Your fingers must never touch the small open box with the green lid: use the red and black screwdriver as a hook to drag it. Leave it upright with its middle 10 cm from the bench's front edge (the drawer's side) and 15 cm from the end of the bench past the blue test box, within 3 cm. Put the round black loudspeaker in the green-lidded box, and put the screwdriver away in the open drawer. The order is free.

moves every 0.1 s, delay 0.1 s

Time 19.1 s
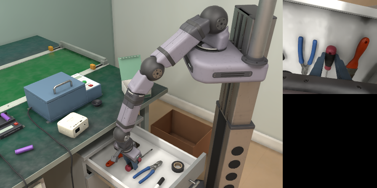C531 R489754493514595528424492564033e511619486

R500499500501500500510
R500499500501500500509
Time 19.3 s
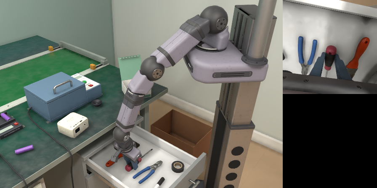C531 R489754493514595528424492564033e511619486

hold
hold
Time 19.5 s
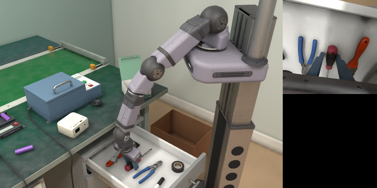C531 R489754493514595529424491564042e512619486

hold
hold
R498491498502500502500
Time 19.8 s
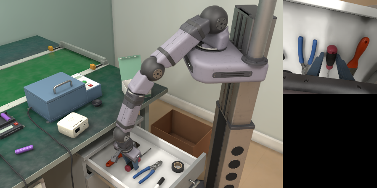C531 R489754493514595529424491564042e512619486

R498480494504501504500
R502467490505505504500
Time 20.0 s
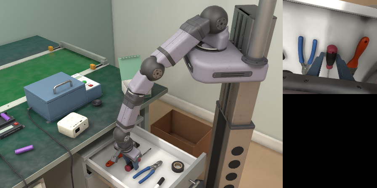C531 R488753493513595530424490564042e511618485

R507458489505510502500
R509452490503515500500
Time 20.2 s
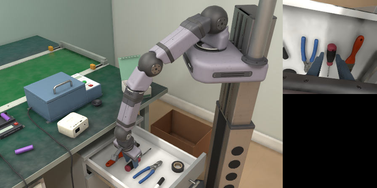C531 R489746491510594533426485566042e509610480

R510450492502518499500
R507447493501519499500
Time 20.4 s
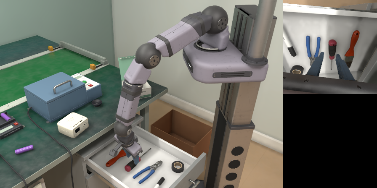C531 R490736488513593534433483573042e506599477

R504446494500518499500
R500445496499518500500
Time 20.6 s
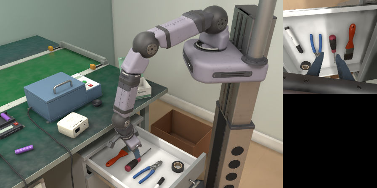C531 R492725487518593533444482581042e504588476

R498445499499517500532
R496446501499516501500
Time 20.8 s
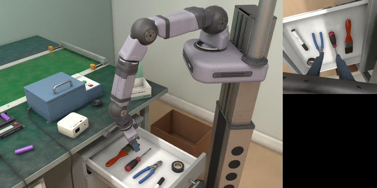C531 R492716486520593530452483586042e503576478

R493447503498517502500
R489451507497518503500
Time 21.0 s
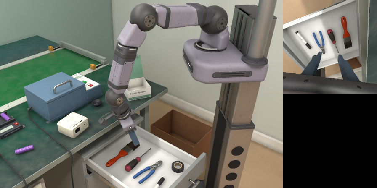C531 R492701486523594525466483593072e503565480

R485457511497518504500
R480465514498518505500
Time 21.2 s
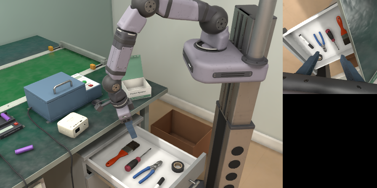C531 R489690487524595520479485597074e504555485

R474471517498518505500
R469477520497517506500
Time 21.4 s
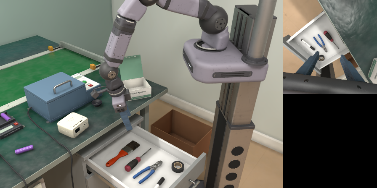C531 R485682490522596515493486599074e505548490

R466482524497517507500
R463485530498517507500
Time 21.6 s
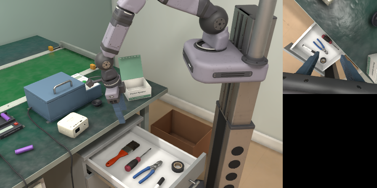C531 R479677494520598510506489599074e506545496

R461488534498516507500
R460490537498516508500
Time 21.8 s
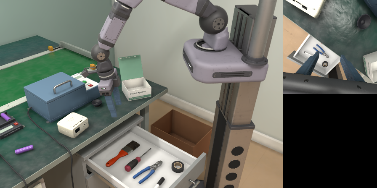C531 R472674501516599506520491598074e505543502

R463492540499515508500
R465493542500514507500
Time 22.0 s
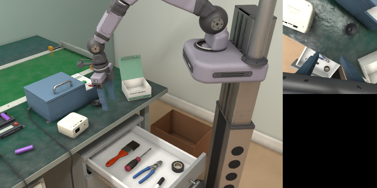C531 R463672509511599502532494595074e505543508

R467497542500514507500
R472510537500512506500
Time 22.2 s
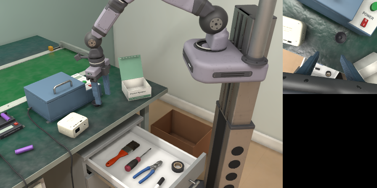C531 R456670518506600501542497591074e504544514

R480522529500508505500
R489525516500504503500
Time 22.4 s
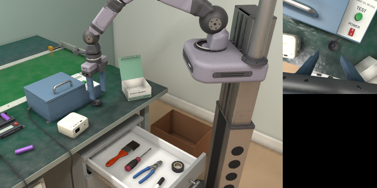C531 R449671526501600500551499586074e503548519

R496521505
R499512500
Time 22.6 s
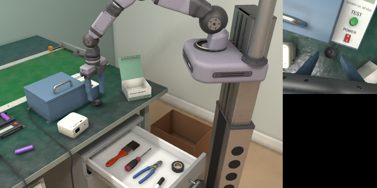C531 R447676530500600500553500585074e501553521

hold
hold
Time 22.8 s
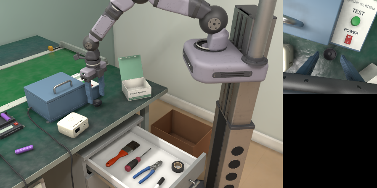C531 R446680530499600500554500584074e500555522

hold
R501508500
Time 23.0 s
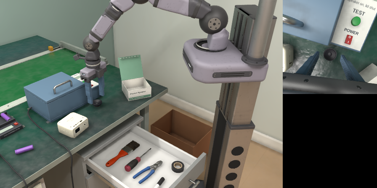C531 R446680530499600500554500584074e500555522

R502517500
R502519500
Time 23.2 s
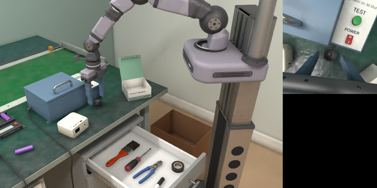C531 R446681530499600500554500584074e500556522

R500514500
R500507500
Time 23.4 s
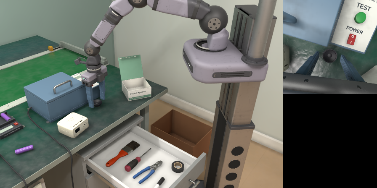C531 R447686530499600500554500584074e499559522

hold
hold
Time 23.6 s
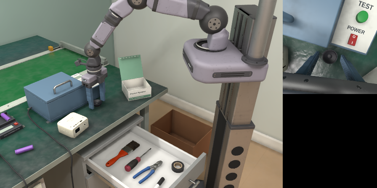C531 R447687530499600500554500584074e498560522

R500500500501500500471
hold
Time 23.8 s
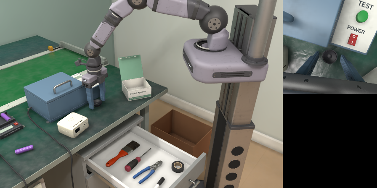C531 R447687530499600501554500584074e498560522

R500500500500500500500
hold
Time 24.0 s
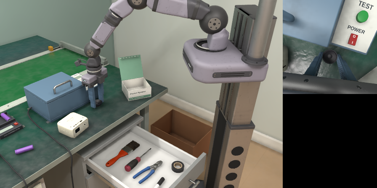C531 R447687530499600501554500584048e498560521

hold
R500500500500500500496
hold
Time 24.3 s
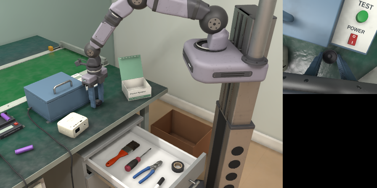C531 R447687530499600501554500584048e498560522

hold
R499491500500501500500
R499480500500503500500
R501467501500505500500
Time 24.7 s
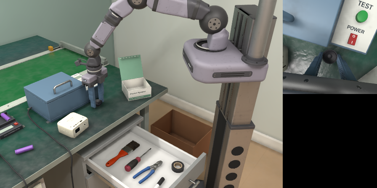C531 R447686530499600501554500584048e499559521

R505459502500506500500
R514458508500509500500
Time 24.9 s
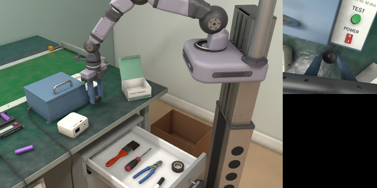C531 R447682530499600501556500583048e500554521

R526464514500512499500
R536478519500514499500
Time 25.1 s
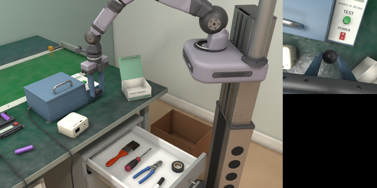C531 R449670532498600501562500578048e504546522

R542491522500515499500
R545500524500515500500
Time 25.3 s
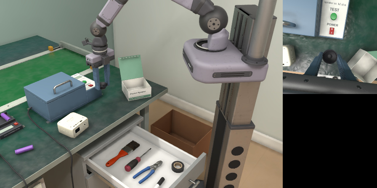C531 R457665536499600501570500572048e509539524

R545502525500515500500
R545503525500515499500
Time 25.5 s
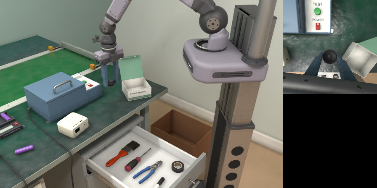C531 R467665541499600501577500563048e513534527

R544504525500516499500
R541504525500516500500
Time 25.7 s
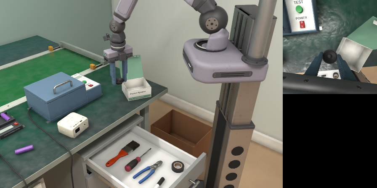C531 R474665545499600501582501557048e516531530

R537503523500514500500
R528501517500510499500
